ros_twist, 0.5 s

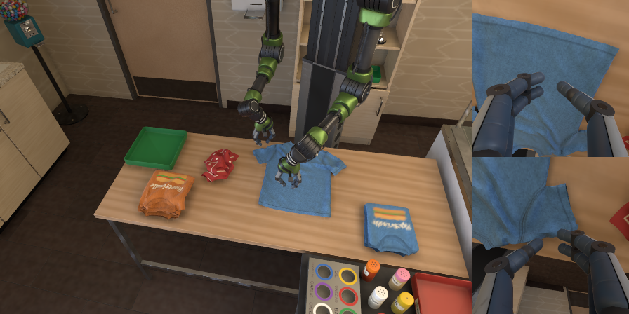R 300 -89 82, 0 0 -100, 74 -67 0, 20, tips 0 -19 145, 12 18 146, -12 18 146. L 460 167 96, 1 6 -100, 55 -83 -5, 17, tips 0 18 145, 12 -17 146, -12 -17 147. Base. Camera 1213 594 1190, -49 -48 -73, -65 76 -6

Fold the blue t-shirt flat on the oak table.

right_twist: {linear: {x: 0.024, y: -0.012, z: -0.023}, angular: {x: 0.00, y: 0.00, z: 0.00}}
right_gripper: {position: 0.020}
right_thumb: {thumb_x: 0.000, thumb_y: 0.000, thumb_z: 0.000}
right_index: {index_x: 0.000, index_y: 0.000, index_z: 0.000}
right_middle: {middle_x: 0.000, middle_y: 0.000, middle_z: 0.000}
left_twist: {linear: {x: 0.093, y: -0.060, z: -0.037}, angular: {x: -0.07, y: 0.02, z: -0.09}}
left_gripper: {position: 0.017}
left_thumb: {thumb_x: 0.000, thumb_y: 0.000, thumb_z: 0.000}
left_index: {index_x: 0.000, index_y: 0.000, index_z: 0.000}
left_middle: {middle_x: 0.000, middle_y: 0.000, middle_z: 0.000}
cmd_vel: {linear: {x: 0.000, y: 0.000}, angular: {z: 0.000}}
